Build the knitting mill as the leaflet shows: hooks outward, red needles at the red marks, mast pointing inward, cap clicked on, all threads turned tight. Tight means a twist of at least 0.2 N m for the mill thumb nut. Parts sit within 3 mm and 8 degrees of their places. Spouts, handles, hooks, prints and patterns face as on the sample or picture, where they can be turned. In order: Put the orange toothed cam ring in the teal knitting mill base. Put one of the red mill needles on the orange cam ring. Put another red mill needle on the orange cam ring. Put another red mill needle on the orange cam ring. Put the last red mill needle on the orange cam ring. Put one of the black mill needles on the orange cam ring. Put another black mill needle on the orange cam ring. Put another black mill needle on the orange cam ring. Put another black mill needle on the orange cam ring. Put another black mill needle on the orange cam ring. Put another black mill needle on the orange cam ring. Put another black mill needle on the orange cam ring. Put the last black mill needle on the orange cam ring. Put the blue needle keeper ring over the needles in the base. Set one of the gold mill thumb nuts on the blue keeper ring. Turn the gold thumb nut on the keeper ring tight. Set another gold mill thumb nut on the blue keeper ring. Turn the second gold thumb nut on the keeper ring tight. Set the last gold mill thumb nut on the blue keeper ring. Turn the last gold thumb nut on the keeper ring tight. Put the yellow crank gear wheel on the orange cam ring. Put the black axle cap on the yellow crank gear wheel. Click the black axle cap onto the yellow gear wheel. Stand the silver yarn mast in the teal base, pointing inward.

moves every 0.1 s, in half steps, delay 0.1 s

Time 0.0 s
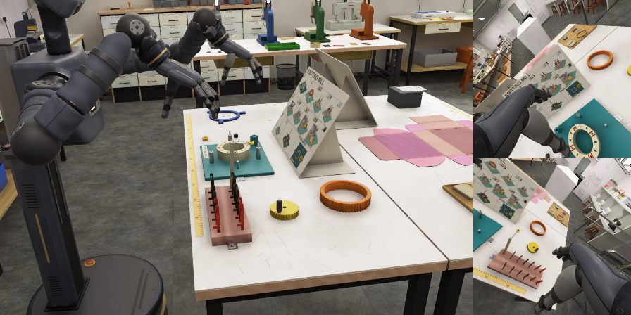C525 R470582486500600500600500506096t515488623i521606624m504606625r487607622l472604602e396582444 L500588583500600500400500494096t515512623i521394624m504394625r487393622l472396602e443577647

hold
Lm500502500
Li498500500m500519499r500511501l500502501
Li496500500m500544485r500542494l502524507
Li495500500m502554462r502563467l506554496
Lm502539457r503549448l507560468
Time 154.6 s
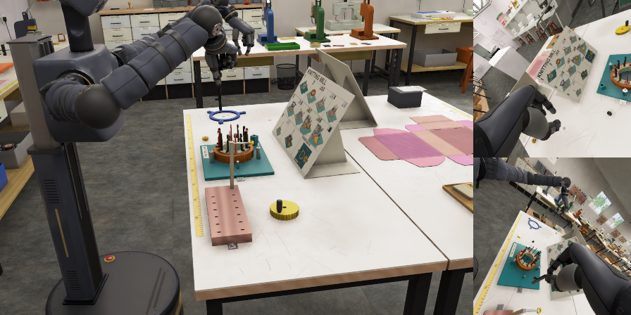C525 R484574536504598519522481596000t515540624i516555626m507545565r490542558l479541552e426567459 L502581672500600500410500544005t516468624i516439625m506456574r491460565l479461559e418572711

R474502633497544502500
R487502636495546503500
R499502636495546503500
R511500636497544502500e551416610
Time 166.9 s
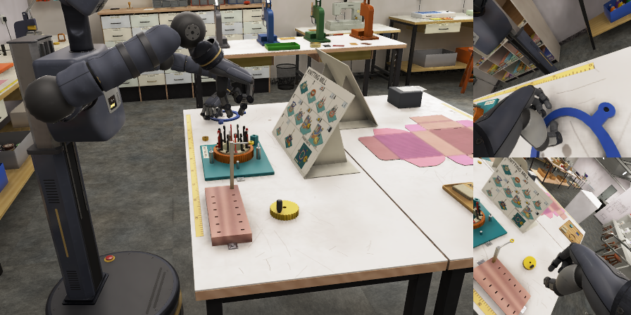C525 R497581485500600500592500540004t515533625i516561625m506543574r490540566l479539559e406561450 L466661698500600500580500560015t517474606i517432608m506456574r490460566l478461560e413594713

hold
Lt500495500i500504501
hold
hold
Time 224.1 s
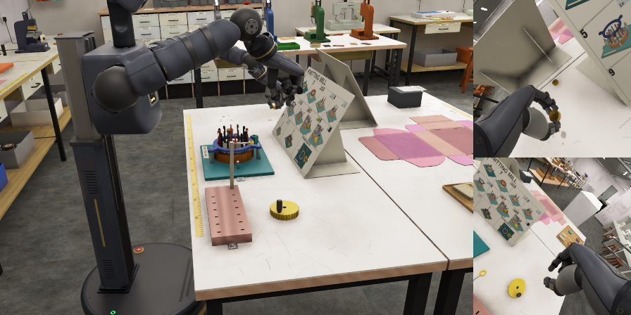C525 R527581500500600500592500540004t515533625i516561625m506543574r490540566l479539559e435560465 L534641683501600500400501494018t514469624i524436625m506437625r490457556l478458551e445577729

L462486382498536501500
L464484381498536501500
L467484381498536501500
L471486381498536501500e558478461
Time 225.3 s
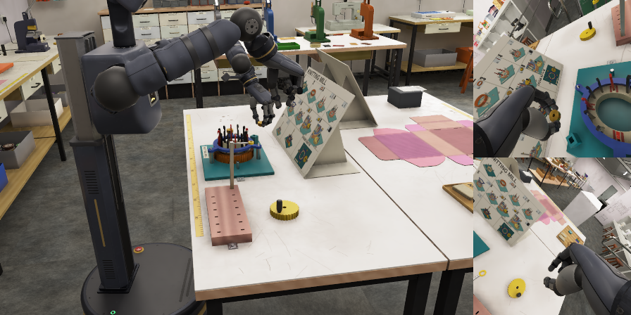C525 R527581500500600500592500540004t515533625i516561625m506543574r490540566l479539559e435561465 L516632604500600501428499569018t514469624i524436625m506437625r490457556l478458551e480566698

L487510409499526498500
L490528440499518498500
L496532472
L498526494
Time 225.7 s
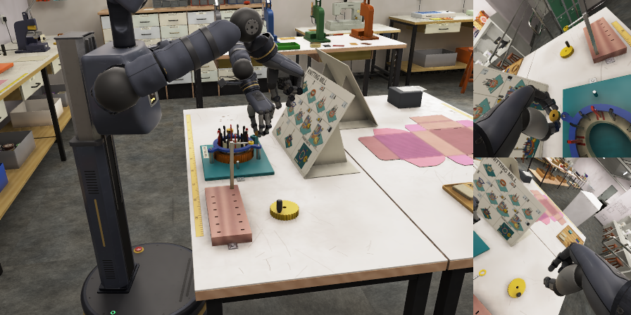C525 R527581500500600500592500540004t515533625i516561625m506543574r490540566l479539559e435561465 L513634584500600501444500583018t514469624i524436625m506437625r490457556l478458551e488567682

L501514502
L499504503500500500500
L500500500
hold
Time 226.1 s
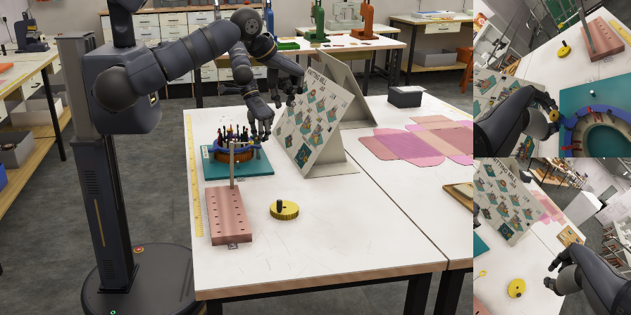C525 R527581500500600500592500540004t515533625i516561625m506543574r490540566l479539559e435561465 L513637583500600500444500583018t514469624i524436625m506437625r490457556l478458551e489570681

hold
hold
L499502503
L498506504
L498510504
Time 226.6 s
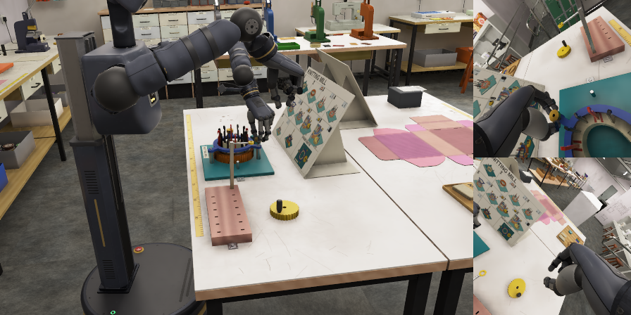C525 R527581500500600500592500540004t515533625i516561625m506543574r490540566l479539559e435561465 L513638583500600500444500583018t514469624i524436625m506437625r490457556l478458551e489570681

L499510503
L500510500
L500510500
hold
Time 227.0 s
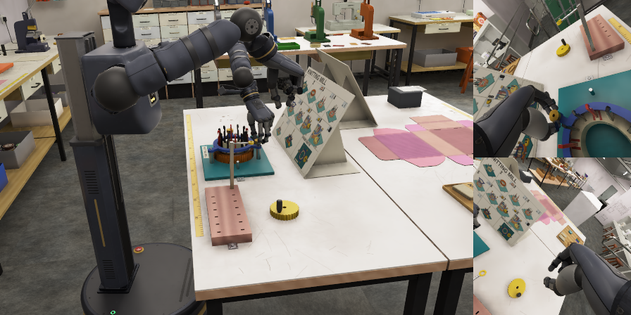C525 R527581500500600500592500540004t515533625i516561625m506543574r490540566l479539559e435561465 L513640583500600500444500583018t514469624i524436625m506436625r490457556l478458551e489571681

Lt503490497
hold
hold
L499502498500518500500t503483495i498510498m500506498r500500501l501500501
L501502497500536500500t504475491i498514496m500510496
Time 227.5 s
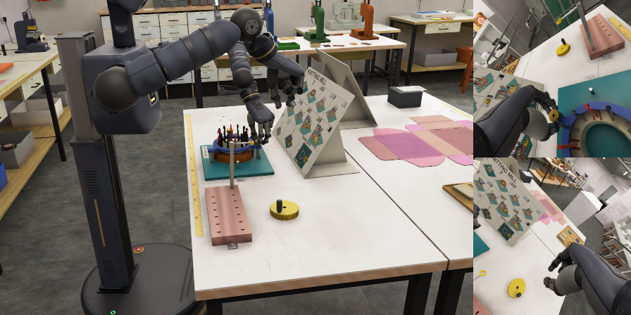C525 R527581500500600500592500540004t515533625i516561625m506543574r490540566l479539559e435561465 L513640583500600500445500584017t514469624i524436625m506437625r490457556l478458551e489572681

L501502497500550500500
L501502497501560502500t503474490i498514495r500500499
L499502498501568502500l500500499e504558500
L499502498498574501500
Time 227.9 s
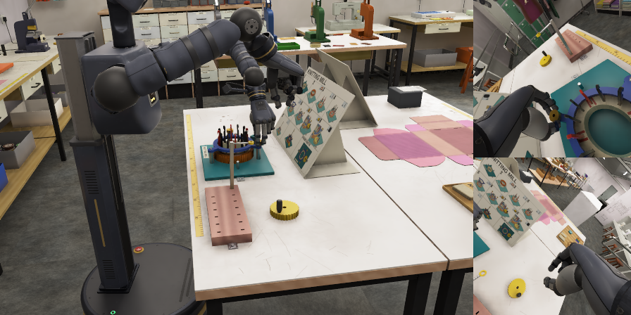C525 R527581500500600500592500540004t515533625i516561625m506543574r490540566l479539559e435561465 L514640583500600501481499598016t515469624i524437625m506438624r490457556l479458551e489574682

L499500498498574501500
L499500498500566500500
L499502498500548500500t502487496i499507498m500505498
L499500498t500501500i500501500m500501500
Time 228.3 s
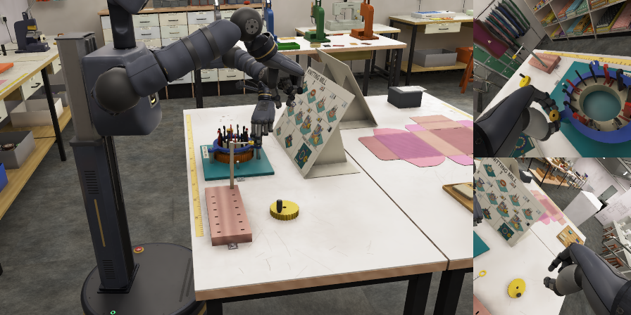C525 R527581500500600500592500540004t515533625i516561625m506543574r490540566l479539559e436561465 L514640583500600500531500595016t515469624i524437625m506438624r490457556l478458551e491586677

L497500499500506500500t500501500i500498500m500498500
Lt499502500i500497500m500497500
Lt500502500i500496500m500496500
L500500500t500506500i500494500m500493500r500501502l500501501
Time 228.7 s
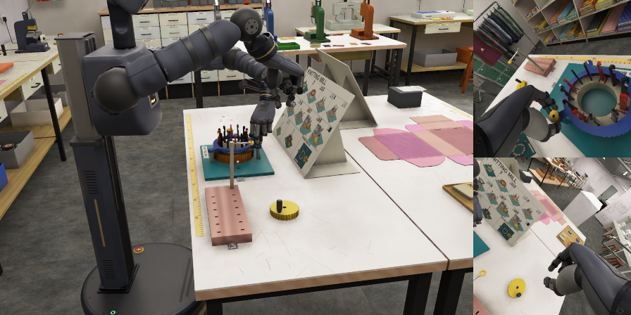C525 R527581500500600500592500540004t515533625i516561625m506543574r490540566l479539559e436561465 L513640583500600500536500593022t514472624i524434625m506436624r490457556l478458551e492588675

Lr500503503l500501503
Lm500496501r500502506l501502506
Lr500501504
Ll500500502
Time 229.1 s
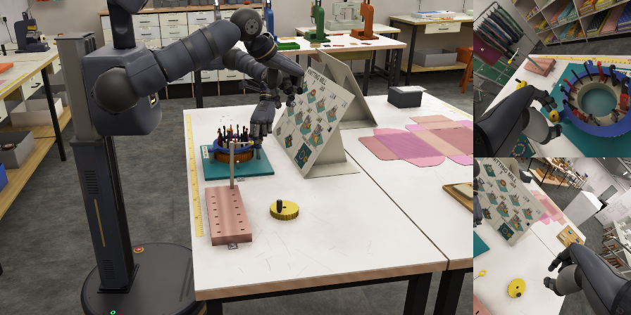C525 R527581500500600500592500540004t515533625i516561625m506543574r490540566l479539559e436561465 L514640583500600500536500593033t514477624i524429625m506429625r490460561l478460555e492588675

Lr500500502l500500502
hold
L498500497r500500502
L496500490r500500502l500500502
L500500481r500500502
L507500474r500500502l501500501
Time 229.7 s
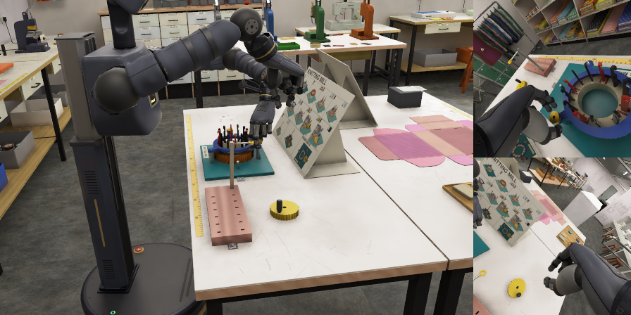C525 R527581500500600500592500540004t515533625i516561625m506543574r490540566l479539559e436561465 L513640582500600500536500593034t514478624i524429625m506429625r490460564l478461558e492588675

L509500470t501499500e507496470
L504500469e507492470
L492500469t501494500
L478500474t501493499
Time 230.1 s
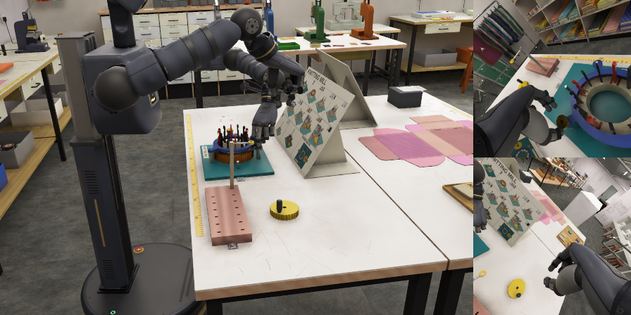C525 R527581500500600500592500540004t515533625i516561625m506543574r490540566l479539559e436561465 L515640577500600500536500593039t514483625i524429625m506429625r490460566l479460559e493587669

L469500484t503492499
L464500499t505493499
L470500517t506496500
L482500531t506500501
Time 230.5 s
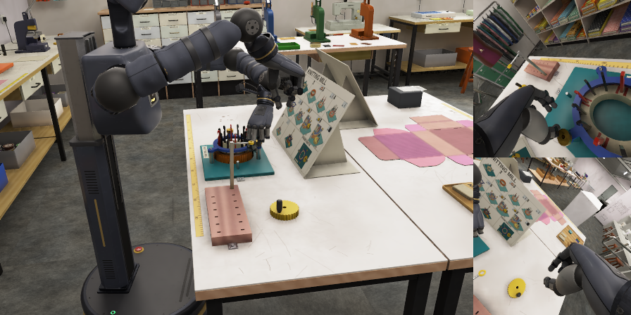C525 R527582500500600500592500540004t515533625i516561625m506543574r490540566l479539559e435561465 L510640573500600500536500593029t512474623i524429625m506429625r490460566l479460559e493587668

L495502534t504503501
L512502530t502506501
L521502522t500508501
L529502512t497510502
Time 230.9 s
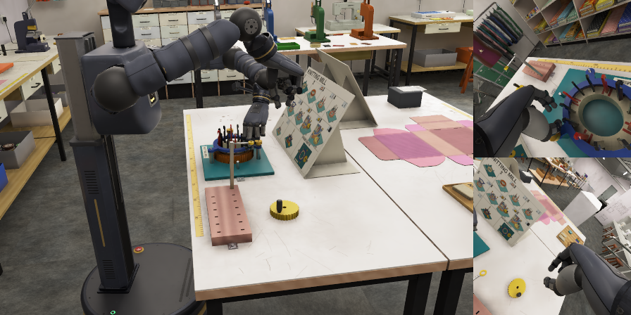C525 R527581500500600500592500540004t515533625i516561625m506543574r490540566l479539559e435561465 L508640578500600500536500593025t520469623i524429625m506429625r490460566l479460559e492587673

L531502499t494510502
L530502491t491509501
L522502479t489503500
L511500469t490498499e507496470
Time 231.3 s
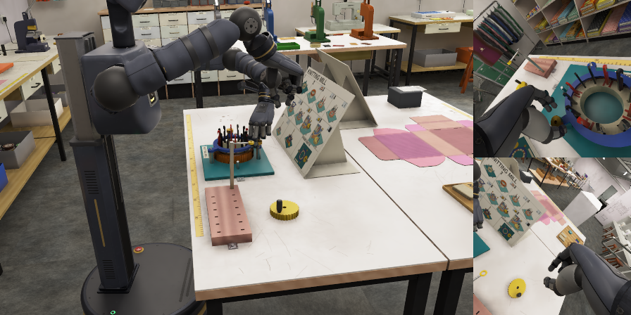C525 R527581500500600500592500540004t515533625i516561625m506543574r490540566l479539559e436561465 L513641580500600500536500593040t521484625i524429625m506429625r490460566l479460559e492588672

L494498468t494495499e506492472
L481498474t498494499e504494483
L472500489t502495500e499496503
L469500503t505496500
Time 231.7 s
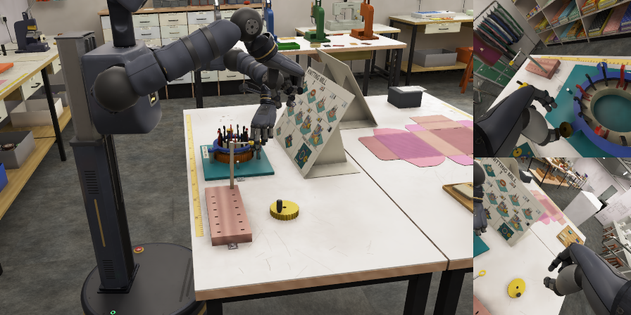C525 R527581500500600500592500540004t515533625i516561625m506543574r490540566l479539559e435561465 L513641573500600500536500593037t509481624i524429625m506429625r490460566l479460559e494587667

L472500516t508497500
L479502530t509500501
L495502537t509504501
L512502533t506507502
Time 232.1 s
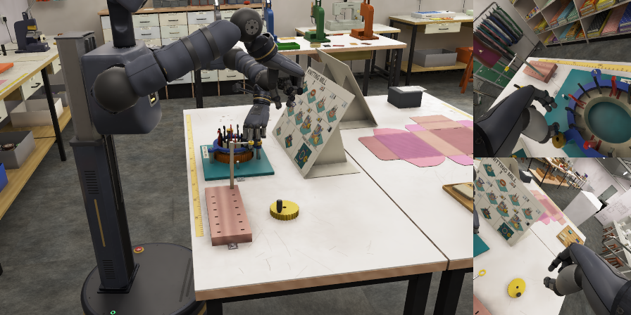C525 R527581499500600500592500540004t515533625i516561625m506543574r490540566l479539559e435561465 L508640575500600500537500593027t513471623i524429625m506429625r490460566l479460559e493586671

L523504525t502510502
L530504514t498510501
L529502501t495509501
L529500489t493506500
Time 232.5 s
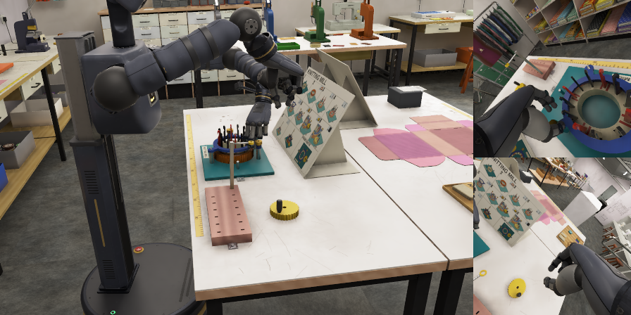C525 R527581500500600500592500540004t515533625i516561625m506543574r490540566l479539559e435561465 L510641580500600500536500593033t523477625i524429625m506429625r490460566l479460559e492587674

L522500479t492501500
L511500472t492496499e506496472
L495500470t495493499e505494475
L481498474t498492499e504496483
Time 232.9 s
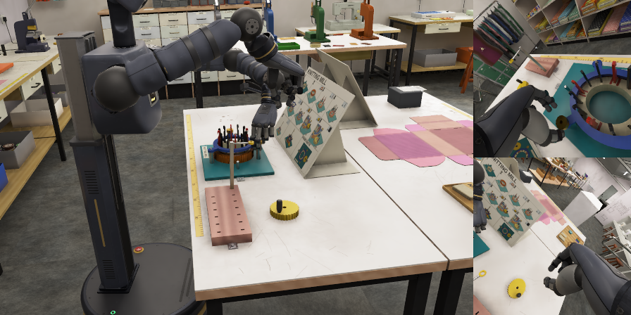C525 R527581500500600500592500540004t515533625i516561625m506543574r490540566l479539559e435561465 L515641577500600500536500593042t514486625i524429625m506429625r490460566l479460559e493588669

L480498484t501493500e502498492
L487498494t503493500e500496500
Lt505494500
Lt505497500
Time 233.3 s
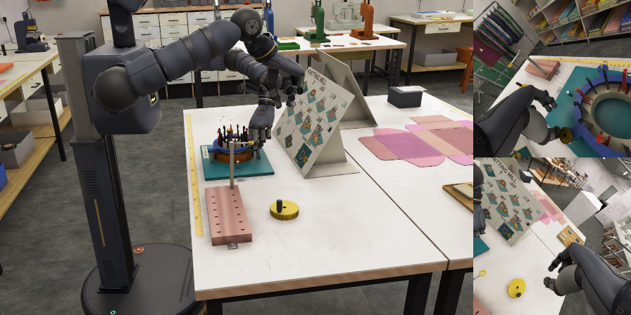C525 R527581500500600500592500540004t515533625i516561625m506543574r490540566l479539559e435561465 L512641572500600500536500593033t511477624i524429625m506429625r490460566l479460559e494587666

Lt504499500
L492500503t504501500
L479500508t503502501
L476502518t503504501
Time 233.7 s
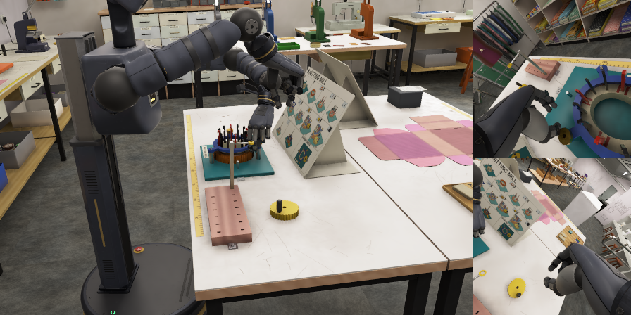C525 R527581500500600500592500540004t515533625i516561625m506543574r490540566l479539559e435561465 L511641573500600500536500593029t514473624i524429625m506429625r490460566l479460559e494587667

L483502530t503505501
L495502534t503507501
L512502533t502509501
L524502523t499510501
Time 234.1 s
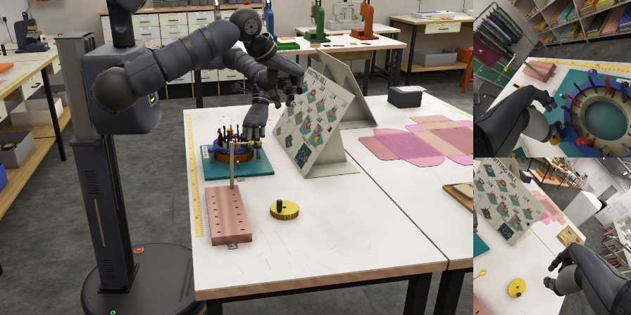C525 R527581500500600500592500540004t515533625i516561625m506543574r490540566l479539559e435561465 L507641577500600500536500593028t518472624i524429625m506429625r490460566l479460559e492587672

L531502511t496509501
L531502499t494507501
L526500488t492503500
L519500478t492498499
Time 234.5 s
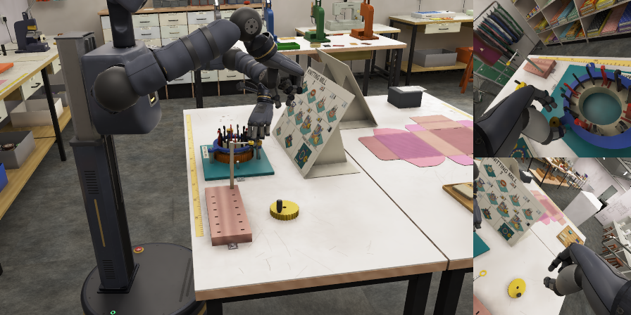C525 R527581500500600500592500540004t515533625i516561625m506543574r490540566l479539559e436561465 L512641580500600500536500593040t520484625i524429625m506429625r490460566l479460559e492588673

L508500471t496496499
L494500473t498494499e505494475
L480498477t500494500e503490486
L473498487t502494500
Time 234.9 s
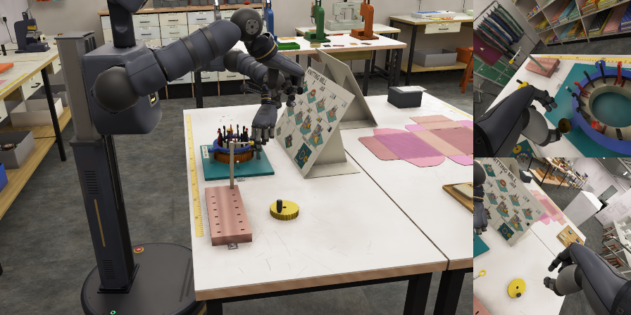C525 R527581500500600500592500540004t515533625i516561625m506543574r490540566l479539559e435561465 L514641575500600500536500593038t511482624i524429625m506429625r490460566l479460559e493588667

L468500502t504496500
L470502517t506497500
L481502529t507500501
L497502535t507503501
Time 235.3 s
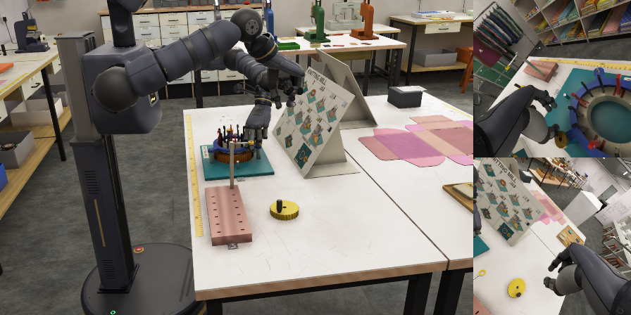C525 R527581500500600500592500540004t515533625i516561625m506543574r490540566l479539559e435560465 L508641574500600500537500593029t510473623i524429625m506429625r490460566l479460559e493587669

L513502535t506507501
L523504525t503510502
L530504514t499512502
L526504507t495511501
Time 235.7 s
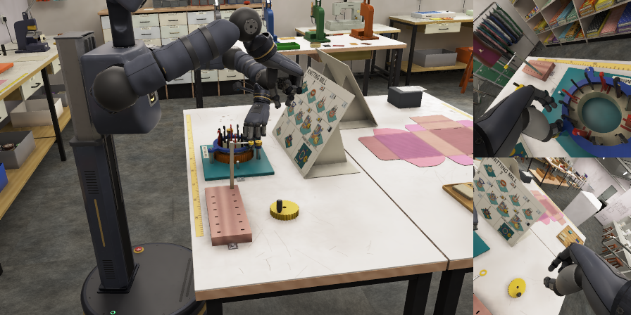C525 R527581500500600500592500540004t515533625i516561625m506543574r490540566l479539559e435560465 L509641579500600500536500593028t522472623i524429625m506429625r490460566l479460559e492587674

Lt492507501
L507500500t491503500
Lt493499500
Lt495497499
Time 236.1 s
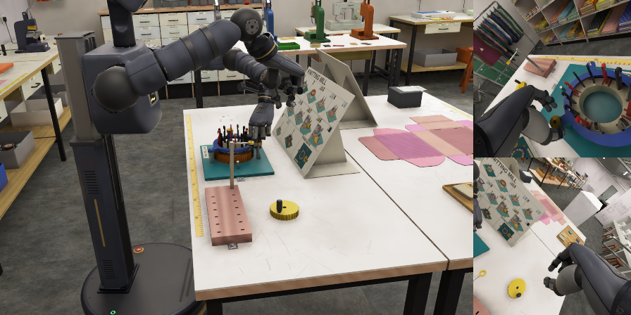C525 R527581500500600500592500540004t515533625i516561625m506543574r490540566l479539559e435561465 L512641580500600500536500593040t517484625i524429625m506429625r490460566l479460559e492588673

Lt497496499
Lt498495499
L493498504t499494499
L479498516t500493499e493492526
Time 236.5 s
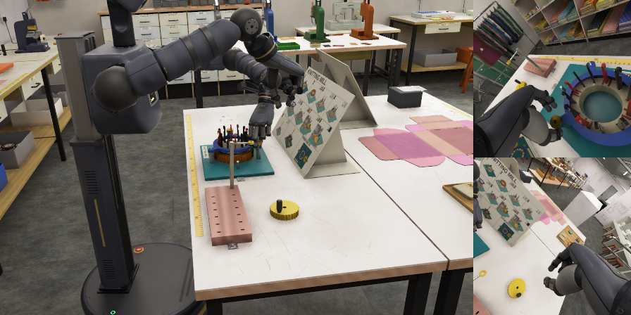C525 R527581500500600500592500540004t515533625i516561625m506543574r490540566l479539559e435560465 L512641580500600500536500593039t513483625i524429625m506429625r490460566l479460559e492588673

L468498513e493490526
L465500494t502494500e499494506
L473500472t502499500e505496485
L486500459t502501501e508498469
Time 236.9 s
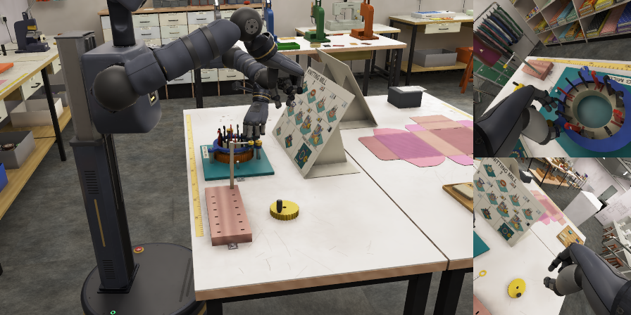C525 R527581500500600500592500540004t515533625i516561625m506543574r490540566l479539559e435560465 L507641582500600500536500593032t513476624i524429625m506429625r490460566l479460559e491586677

L503500472e507498474
L519500507t501502500
L527500528
L532498524
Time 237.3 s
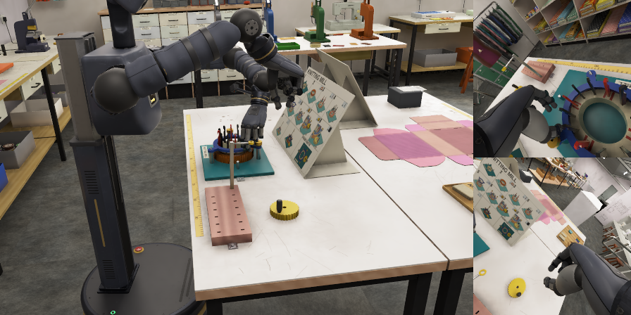C525 R527582499500600500592500540004t515533625i516561625m506543574r490540566l479539559e435561465 L506641577500600501536499593030t516474624i524429625m506429625r490460566l479460559e492586672

L532500513t496504501
L532500498t493505501
L530502483t490503500
L522502474t490498499
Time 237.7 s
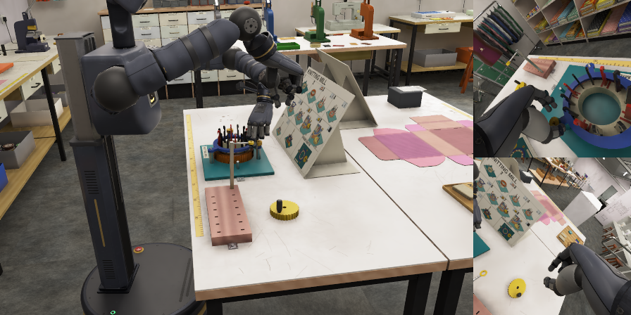C525 R527581500500600500592500540004t515533625i516561625m506543574r490540566l479539559e436561465 L512641580500600500536500593037t521481625i524429625m506429625r490460566l479460559e492587673

L504500469t493495499
L488498470t497495499
L477498479t500496500
L471500492t502496500e499490506
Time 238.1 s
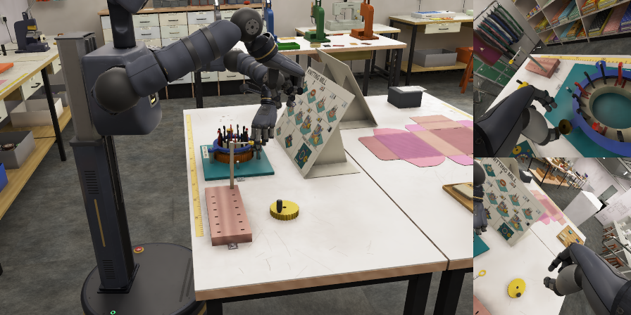C525 R527581500500600500592500540004t515533625i516561625m506543574r490540566l479539559e436561465 L514641574500600500536500593036t510480624i524429625m506429625r490460566l479460559e493588667

L469502508t504497500
L475502523t505500500
L487502532t506503501
L504502536t507506502
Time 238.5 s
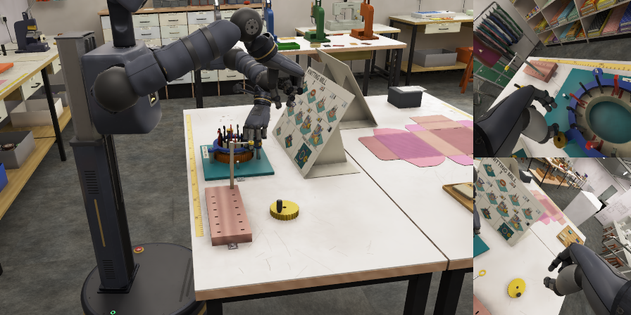C525 R527581499500600500592500540004t515533625i516561625m506543574r490540566l479539559e435561465 L508641574500600500536500593027t510471623i524429625m506429625r490460566l479460559e493586670

L518502531t505510502
L528504522t501513502
L534504509t497514502
L533504496t493512501
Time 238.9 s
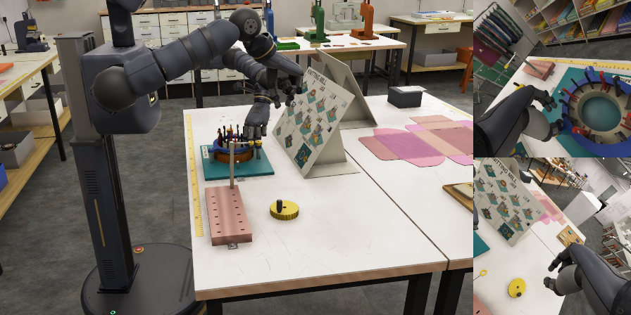C525 R527581500500600500592500540004t515533625i516561625m506543574r490540566l479539559e435561465 L509641580500600500536500593028t523472624i524429625m506429625r490460566l479460559e492587674

L527502483t491506500
L515500471t490500500
L499498469t494497500e506494472
L484498475t497494500e504492483
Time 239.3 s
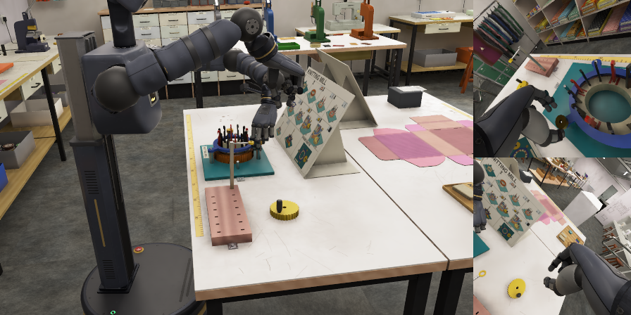C525 R527581500500600500592500540004t515533625i516561625m506543574r490540566l479539559e436561465 L515641577500600500536500593043t514487625i524429625m506429625r490460566l479460559e493588669

L474498486t500493500e501496497
L466500498t503493500e497496514
L471502514t505495500e497496521
L478502528t509497500e495498529
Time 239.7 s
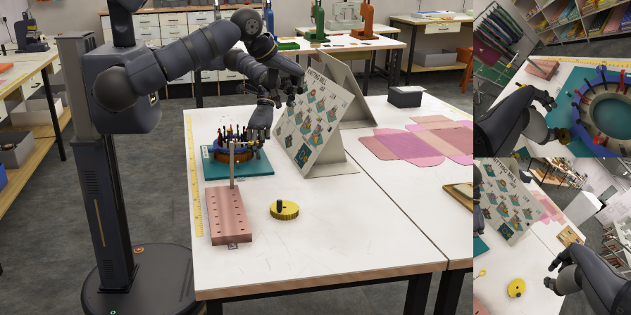C525 R527581500500600500592500540004t515533625i516561625m506543574r490540566l479539559e435560465 L510641573501600500536500593035t507479624i524429625m506429625r490460566l479460559e493587668

L492502536t509502500
L508502535t508506501
L523502528t504510502
L531502516t500512502
